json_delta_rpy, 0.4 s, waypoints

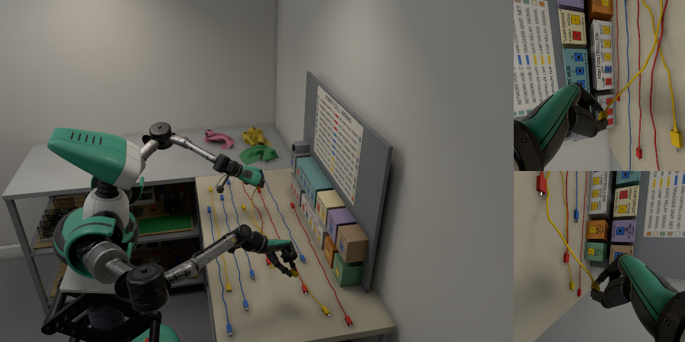R 659 -262 147, 50 -50 -71, 71 71 0, 4, tips 15 32 125, 16 58 126, 6 45 64, -10 42 57, -22 42 52. L 632 283 147, 40 59 -70, -83 56 -1, 4, tips 15 -33 124, 16 -58 126, 7 -45 64, -10 -43 57, -22 -41 52. Base. Camera 405 -1278 1091, 12 87 -48, 99 -14 -1

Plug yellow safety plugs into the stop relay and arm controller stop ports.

{"right": {"position": {"x": -15.3, "y": 44.7, "z": 26.9}, "rotation": {"roll": 0.2, "pitch": -0.1, "yaw": 16.3}, "grip": 0.00, "thumb": {"thumb_x": 1.3, "thumb_y": 12.9, "thumb_z": -3.5}, "index": {"index_x": 2.0, "index_y": -12.6, "index_z": -4.1}, "middle": {"middle_x": 0.0, "middle_y": 0.0, "middle_z": -1.0}, "ring": {"ring_x": 0.0, "ring_y": 1.0, "ring_z": -1.0}, "little": {"little_x": 0.0, "little_y": 0.0, "little_z": -1.0}}, "left": {"position": {"x": -10.7, "y": -45.9, "z": 27.4}, "rotation": {"roll": 0.3, "pitch": 0.0, "yaw": -18.1}, "grip": 0.00, "thumb": {"thumb_x": 0.9, "thumb_y": -10.0, "thumb_z": -3.0}, "index": {"index_x": 1.9, "index_y": 10.9, "index_z": -3.7}, "middle": {"middle_x": 0.0, "middle_y": 0.1, "middle_z": -0.7}, "ring": {"ring_x": -0.1, "ring_y": 0.2, "ring_z": 0.0}, "little": {"little_x": 0.0, "little_y": 0.0, "little_z": -0.9}}}
